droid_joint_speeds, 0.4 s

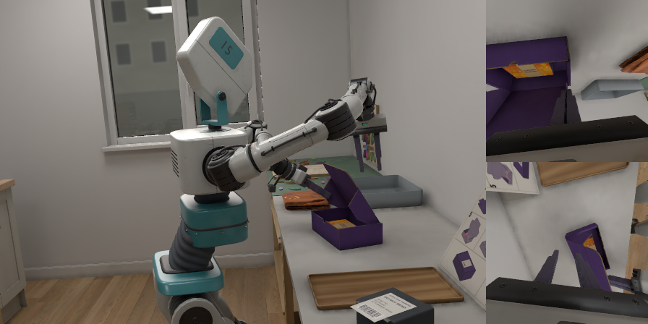R joints 115 28 -94 78 106 -92 -6, 546 -124 267, 17 10 -98, -84 54 -9, 43. L joints 97 32 -108 134 32 -91 110, 489 100 133, 81 -1 -59, -1 100 -2, 2. Torso joints 308. Base. Camera -211 -1413 559, 25 95 -17, 96 -26 -7

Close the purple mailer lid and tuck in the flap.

[-0.07, -0.48, 0.06, -0.55, 0.05, -0.26, -0.72, 0.64, 0.00, 0.00, 0.00, 0.00, 0.00, 0.00, 0.00, 1.00, 0.000, 0.000, 0.000, 0.000]
